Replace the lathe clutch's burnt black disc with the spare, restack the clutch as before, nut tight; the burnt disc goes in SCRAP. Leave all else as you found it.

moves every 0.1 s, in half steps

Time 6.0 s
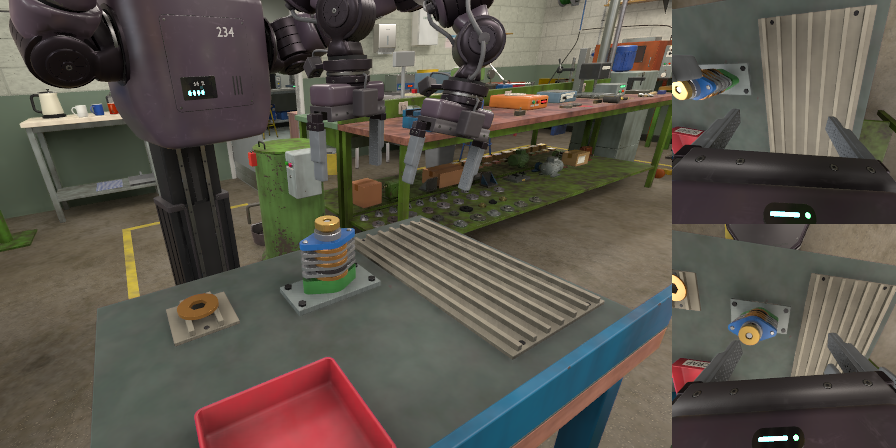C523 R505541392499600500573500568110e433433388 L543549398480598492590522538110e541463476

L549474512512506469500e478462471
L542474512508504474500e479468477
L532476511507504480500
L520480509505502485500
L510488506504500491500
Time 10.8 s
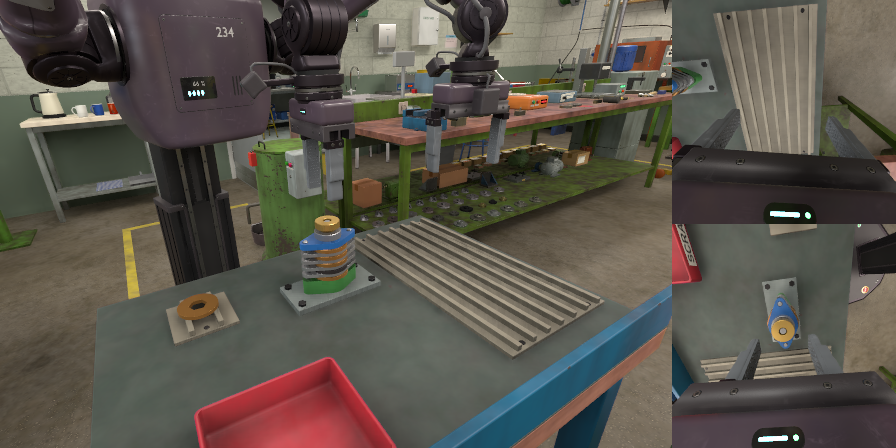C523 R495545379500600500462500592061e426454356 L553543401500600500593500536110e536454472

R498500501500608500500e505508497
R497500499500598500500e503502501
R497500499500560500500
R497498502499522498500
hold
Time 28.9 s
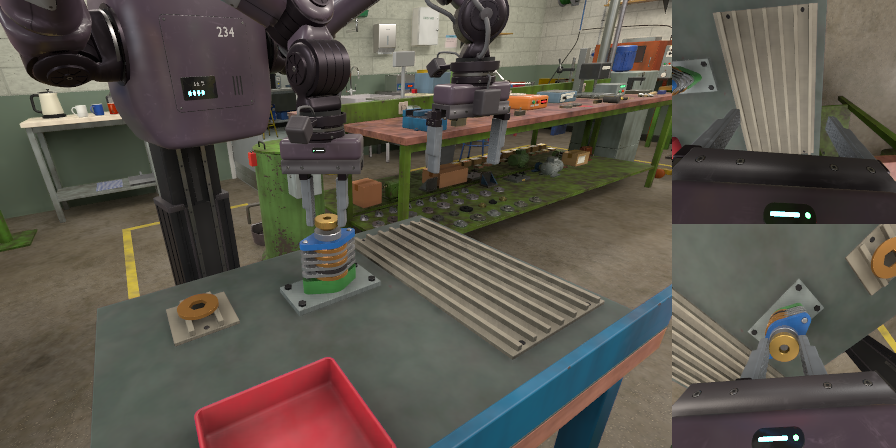C523 R495557378500600499400500506037e430452360 L553543400500600500593500536110e536454472

R492498510501390502500e505476525
R489498509501388502500e506476526
R489498509501388502500e507476528
R486498508502388503500e508482525
R486498508502388503500e507494512
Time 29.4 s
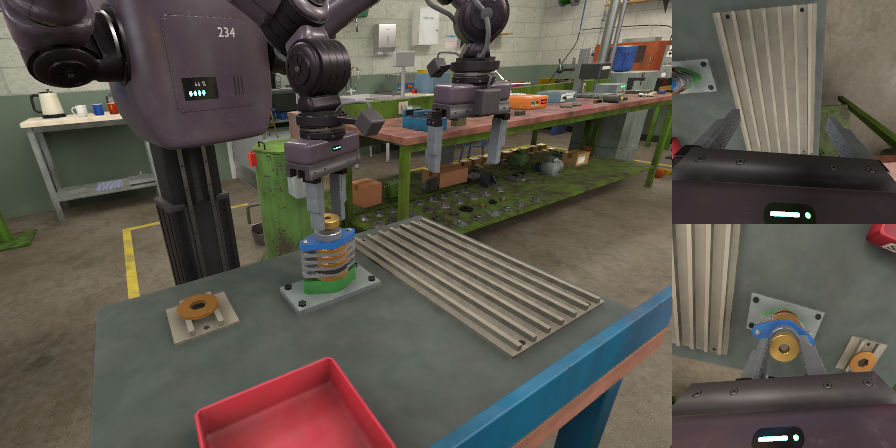C523 R496557379501600500445500416037e430445366 L553543401500600500593500536110e536454472

R485498506500388504500e505504501
R484498505499390503500e506508499
R484498505499390503500e508502505
R485498502499390503500e508502505
R485498502498390504500e508504502
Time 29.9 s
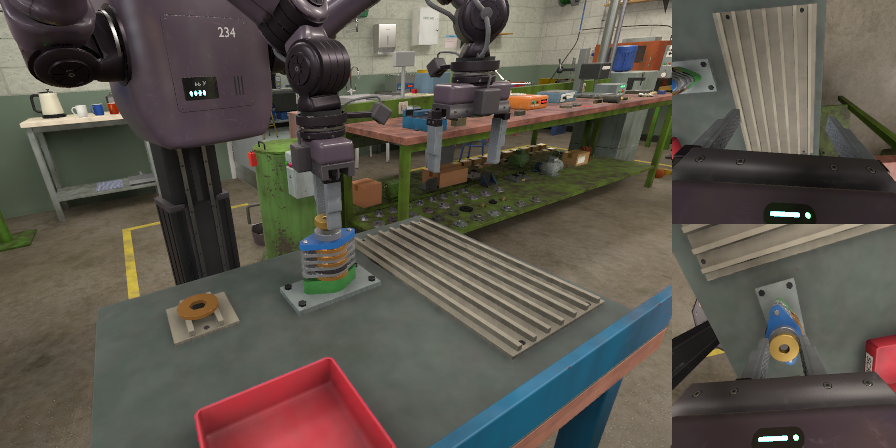C523 R496557379502600501545500411037e430445366 L553543401500600500593500536110e536454472

R486498499498390504500e509502507
R486498499498390504500e508502505
R487498498498390501500e505504501
R487498498498390501500e507498508
R489498497498390501500e510490520
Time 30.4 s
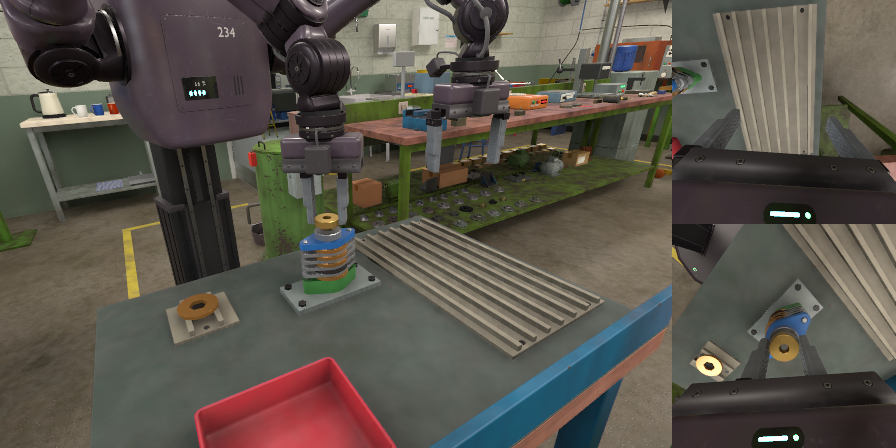C523 R495557380501600501599500484037e430444367 L553543401500600500593500536110e536454472

R489498497498400501510
R492498498498438501508
R492498498498476501500
hold
hold
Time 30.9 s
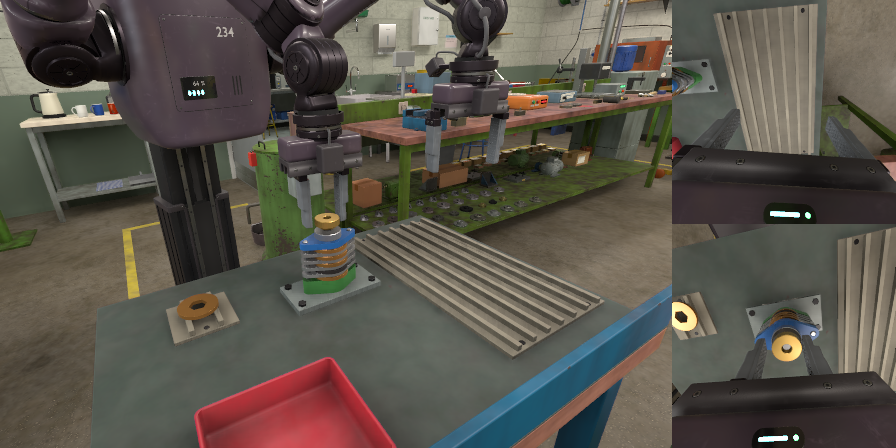C523 R494557379500600500591500542045e431441371 L552543401500600500593500536110e536454472

hold
hold
hold
R497500499
hold
hold
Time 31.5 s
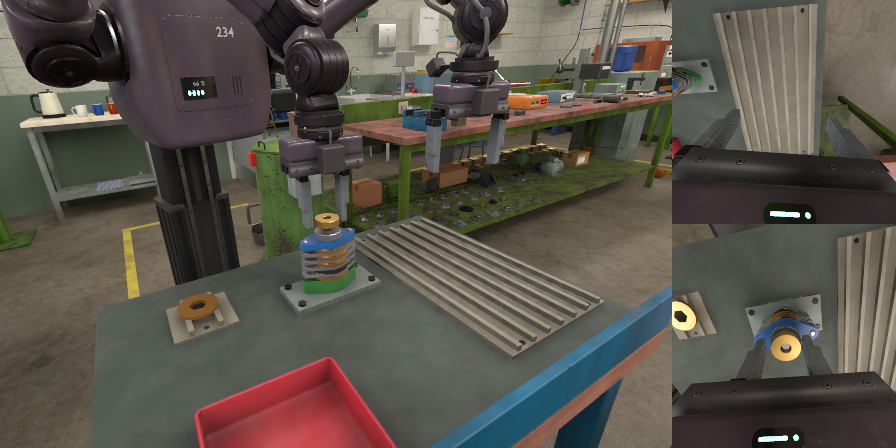C523 R494557379500600500591500542045e431442371 L553543401500600500593500536110e536454472

hold
R497498502500546500500
R496498500500592500500
R497498499500608500500
R497500499500608500500
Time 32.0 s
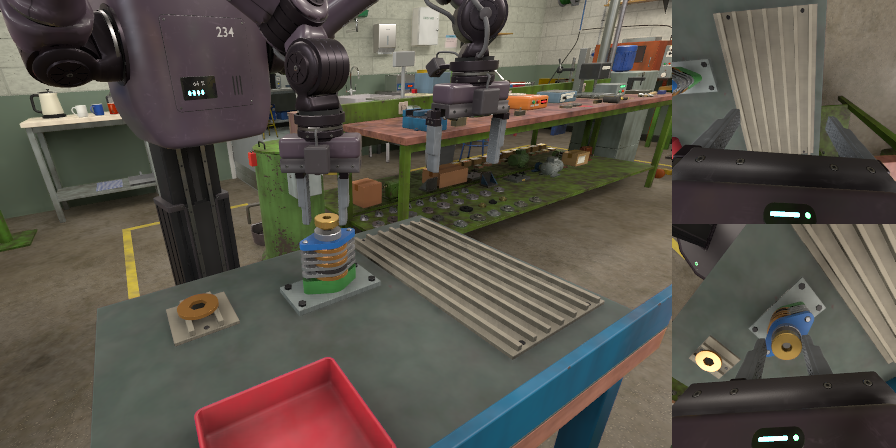C523 R494557379499600500598501478045e430445366 L553543401500600500593500536110e536454472

R497500499499608498500
R497498502499610498500
R497498502500610500500e501526478
R497498499500610500500
R497498502500608500500
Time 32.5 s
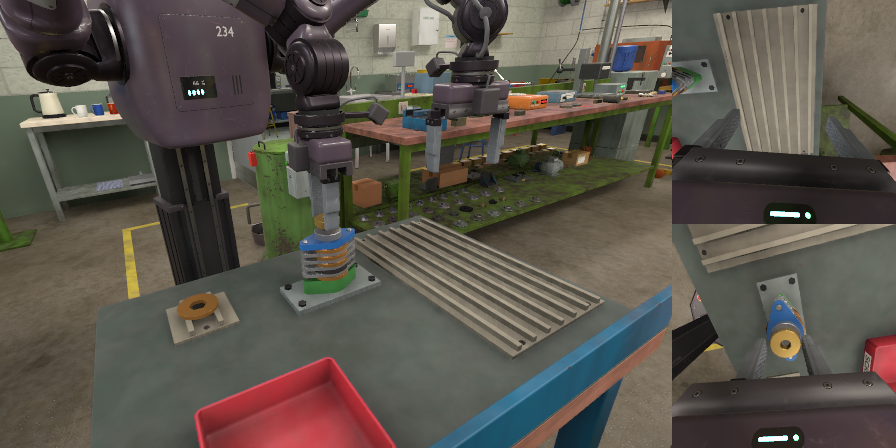C523 R494557379500600500530500404045e430453359 L553543401500600500593500536110e536454472

R497500502500608500500
R497500499500608500500
R497500499500610500500e501526486
R496498500500610500500
R496498500499608498500
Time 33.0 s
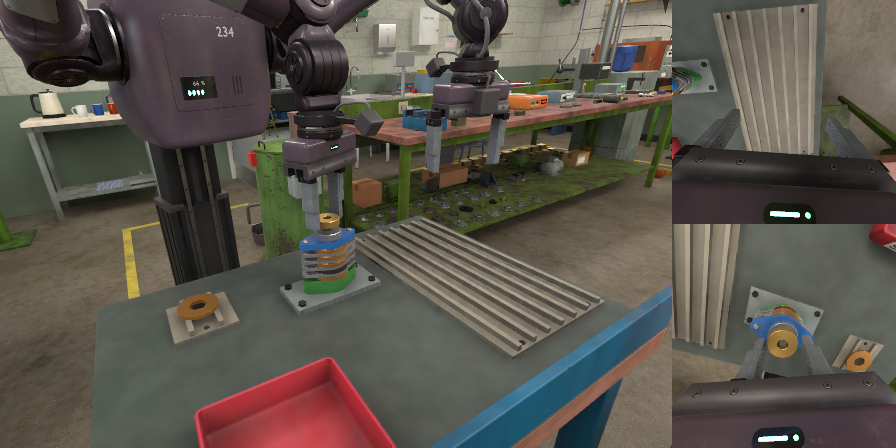C523 R494557379500600500432500427045e429461354 L553543401500600500593500536110e536454472

R497500502500608500500e502522492
R498500501500610500500e505504501
R498498501500610500500e504500502
R497498499500608500500e504500502
R496498500500608500500e503504501
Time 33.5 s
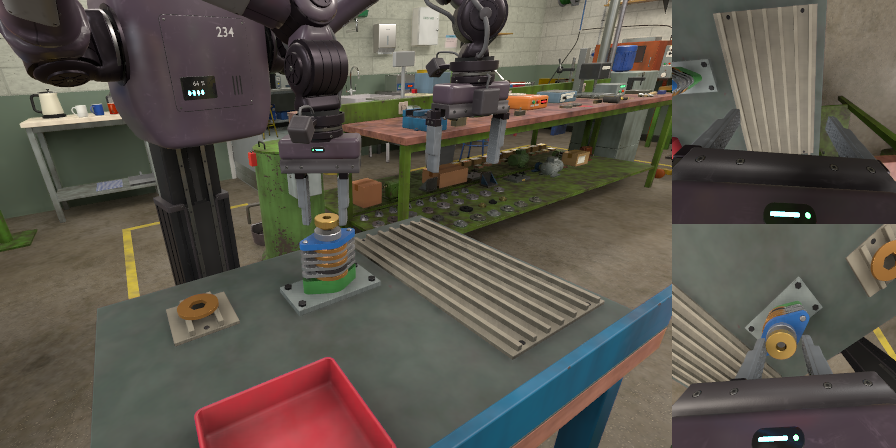C523 R494557379500600500402500522045e429463353 L553543401500600500593500536110e536454472

R496498500500610500500e504500502
R496500500500610500500
R497500499500610500500e503504501
R497500499500610500500e504502502
R497498502500608500500e504498502
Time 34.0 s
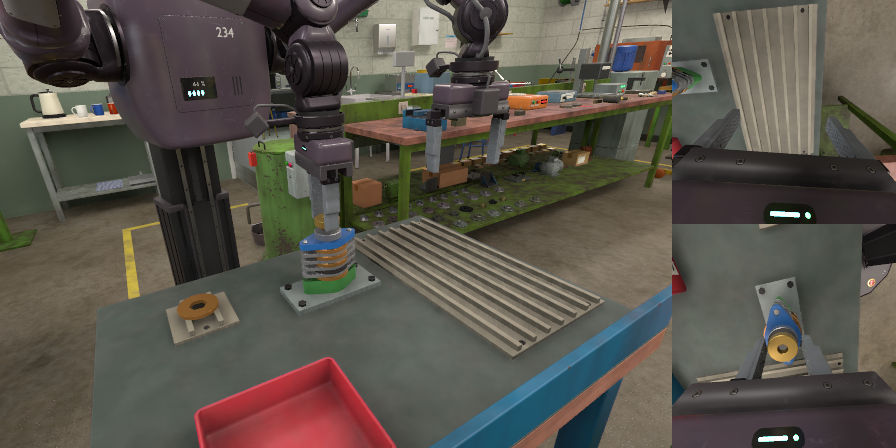C523 R494557379500600500460500592045e429463353 L553543401500600500593500536110e536454472

R497498502500606500500e505504501
R498498501500596500460
R497498499500560500460
R497500499500524500460
hold
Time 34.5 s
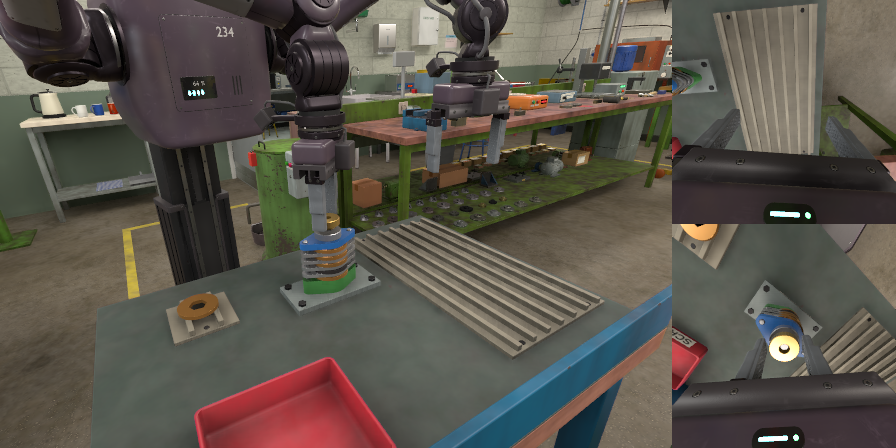C523 R495557379500600500528500596045e429465352 L553543401500600500593500536110e536454472

R497498502500496500500
R496498500500456500500e501488506
R496498500502412499490
R497498502500394500490e501474513
R495498503500390500490
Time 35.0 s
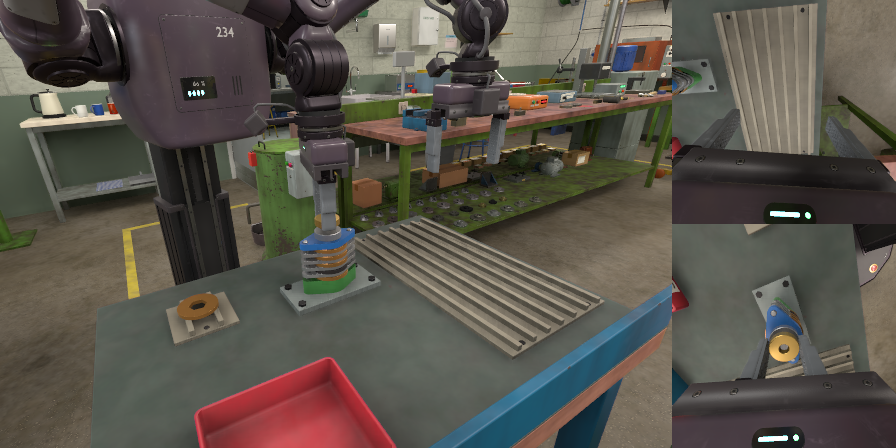C523 R495557379500600500464500593037e429461354 L553543400500600500593500536110e536454472

R496498505500390500500
R496498505500390500500e504472519
R494498506500390500500
R494498506500390500500
R492498507500390500500e504474523
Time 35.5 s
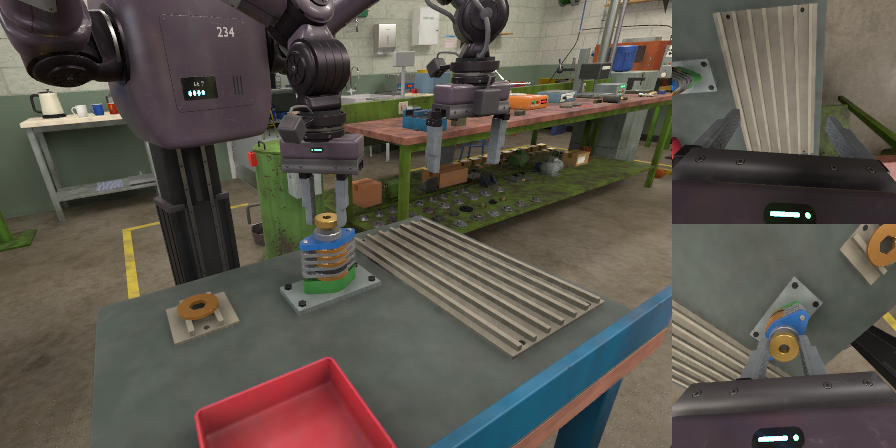C523 R495557378500600500401500516037e429454358 L553543400500600500593500536110e536454472

R492498507500390500500e506470526
R491498508500388500500e506474526
R491498508500388500500e506476526
R489498509501390502500e506478526
R488498507501390502500e507482524
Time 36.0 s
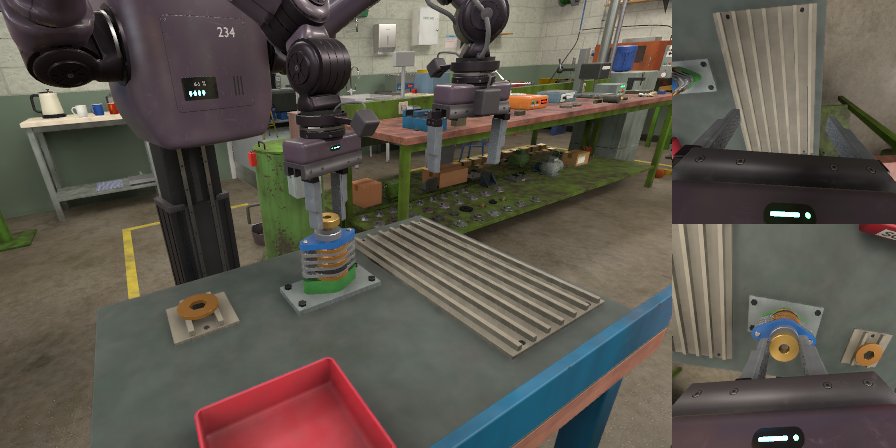C523 R496557379501600499437500422037e430446365 L553543401500600500593500536110e536454472

R488498507501390502500e505492513
R487498505499390503500e505504501
R486498504500390504500e507502503
R488498503500390504500e507502503
R488498503499390503500e504504500
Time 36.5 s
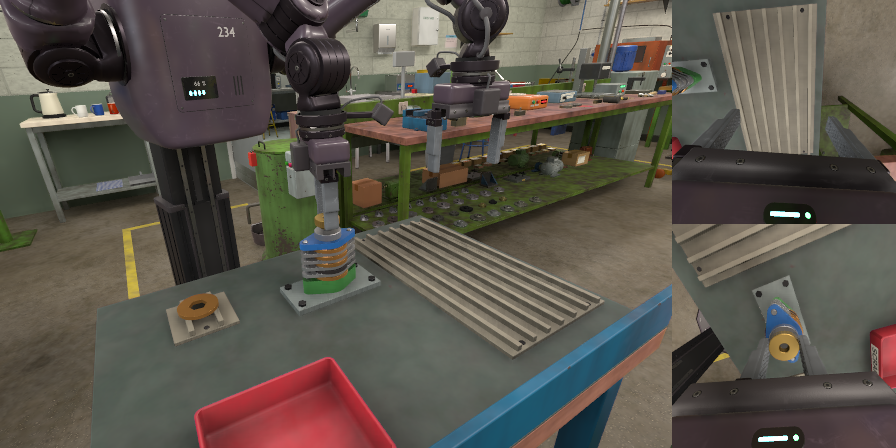C523 R495557379501600500536500407037e430444367 L553543401500600500593500536110e536454472

R488498503499392503500e505502504
R489498502499392503500e506500506
R489498502498390501500e505504501
R489498502498390501500e507502503
R489498502498390501500e506500506
